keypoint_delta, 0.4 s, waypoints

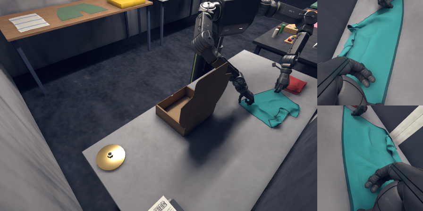R 557 784 801, 0 100 0, 97 0 -24, 36, tips 12 15 104, 20 63 105, 5 64 105, -8 34 56, -18 33 50. L 827 784 936, 0 100 0, 34 0 94, 36, tips 12 -15 104, 20 -64 105, 5 -64 105, -9 -34 55, -18 -33 49. Base. Camera 796, 1 71 70, 100 -1 0

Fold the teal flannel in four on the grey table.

R500501500504501498494501501t501503500i500497500m500496500l500500500 L500501499499500497502500506t500497500i500503500m500504500r500500499l501501501 B500500500
